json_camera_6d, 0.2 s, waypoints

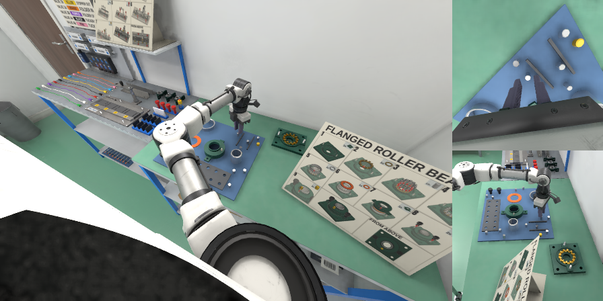R 64 -110 787, 0 64 76, 54 64 -54, 26. Base. Head 26 50. Camera 1435, 0 -64 -77
{"arm": {"position": [0.064, -0.110, 0.787], "rotation": [0.842, -0.414, 0.345, 0.539, 0.643, -0.544], "gripper": 0.026}, "base": [0.000, 0.000, 0.000], "head": [0.451, 0.871]}

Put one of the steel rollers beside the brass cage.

{"arm": {"position": [0.064, -0.100, 0.799], "rotation": [0.838, -0.418, 0.350, 0.545, 0.639, -0.543], "gripper": 0.026}, "base": [0.000, 0.000, -0.001], "head": [0.449, 0.871]}
